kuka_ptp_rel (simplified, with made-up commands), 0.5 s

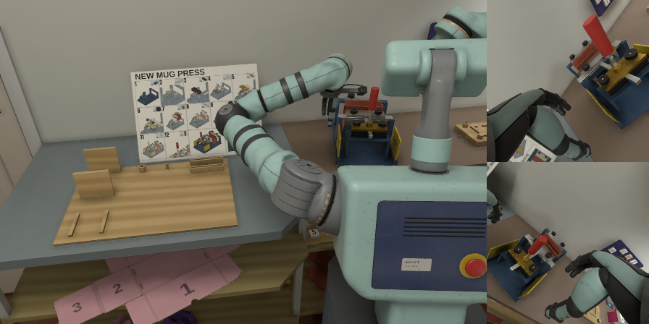R joints 155 69 -97 111 -109 95 -135, 504 -106 289, 1 0 -100, 100 0 1, 60, tips 13 3 104, 18 76 105, 3 76 105. L joints 98 58 -45 117 113 -130 118, 542 121 174, 0 1 -100, -100 1 0, 60, tips 13 -3 105, 18 -75 105, 3 -76 105. Torso joints 109. Base. Camera -498 298 688, 84 7 -54, 6 -100 -3

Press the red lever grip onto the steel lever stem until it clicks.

R: PTP_REL {A1 0.09, A2 0.51, A3 0.06, A4 0.41, A5 -0.02, A6 0.15, A7 -0.13}
R: GRIP(60.4)
L: PTP_REL {A1 0.11, A2 -0.03, A3 -0.09, A4 0.03, A5 0.06, A6 -0.05, A7 0.13}
L: GRIP(60.7)
